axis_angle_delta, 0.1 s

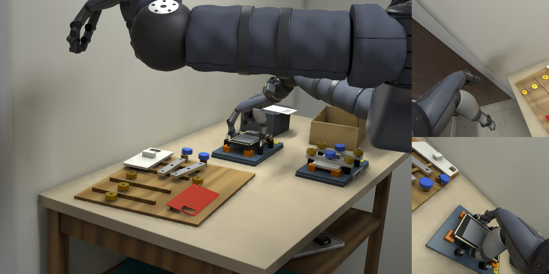R 477 -593 46, 1 -5 -100, 99 -16 2, 62, tips 15 7 124, 24 84 125, 6 85 125, -10 42 56, -22 42 51. L 611 -4 357, 0 0 -100, -100 0 0, 96, tips 15 12 123, 21 -106 124, 4 -106 125, -13 -107 122, -28 -104 102. Base. Camera 72 1142 578, 28 -92 -29, -95 -30 6

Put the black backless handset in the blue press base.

right position: -0.1 0.0 0.1; rotation: -0.74 0.33 -0.59 1.2; gripper: 4.7; thumb: 0.2 3.1 -0.5; index: -0.1 -1.6 -0.2; middle: 0.0 -1.5 -0.3; ring: 0.0 0.0 0.0; little: 0.0 0.0 0.0
left position: 0.0 0.1 0.0
base: 0.0 0.0 0.0
